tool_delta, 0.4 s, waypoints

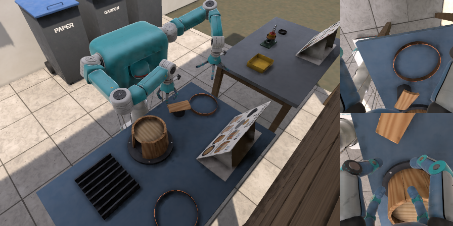R -7 859 849, 0 100 0, -3 0 -100, 59, tips 0 -36 123, 36 0 123, 0 36 123, -36 0 123. L 292 881 1127, 0 100 0, 99 0 -16, 126, tips 0 105 99, 104 0 100, 0 -104 100, -104 0 100. Base. Camera 1067, 1 76 65, 100 -1 0

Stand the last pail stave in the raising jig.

R485497512515526547500t500500500i500500500m500500500r499500500 L500500500t500500500i501500499m500498498r498500498 B500500500
